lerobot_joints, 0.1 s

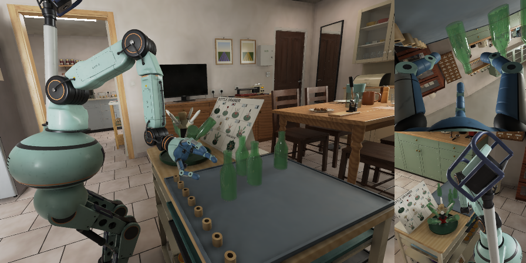R joints 50 55 117 30 -73 -35, 238 -559 105, 16 -96 -21, 68 -6 74, 85, tips 0 -50 147, 44 26 147, -43 25 147. Torso joints 232. Base. Camera -122 -1000 344, 59 77 -23, 78 -62 -6
{"j1.pos": 50.3, "j2.pos": 54.9, "j3.pos": 117.4, "j4.pos": 29.5, "j5.pos": -72.6, "j6.pos": -35.3, "grip.pos": 60, "thumb_x.pos": 0.0, "thumb_y.pos": -50.4, "thumb_z.pos": 146.6, "index_x.pos": 44.1, "index_y.pos": 25.8, "index_z.pos": 146.6, "middle_x.pos": -43.2, "middle_y.pos": 25.4, "middle_z.pos": 146.6, "t1.pos": 231.5, "forward.pos": 0.0, "left.pos": 0.0, "turn_left.pos": 0.0}

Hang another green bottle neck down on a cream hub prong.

{"j1.pos": 51.1, "j2.pos": 55.4, "j3.pos": 115.5, "j4.pos": 28.9, "j5.pos": -71.2, "j6.pos": -35.8, "grip.pos": 60, "thumb_x.pos": 0.0, "thumb_y.pos": -50.0, "thumb_z.pos": 146.6, "index_x.pos": 44.2, "index_y.pos": 25.8, "index_z.pos": 146.9, "middle_x.pos": -43.5, "middle_y.pos": 25.5, "middle_z.pos": 146.7, "t1.pos": 231.5, "forward.pos": -0.1, "left.pos": -0.2, "turn_left.pos": 0.0}
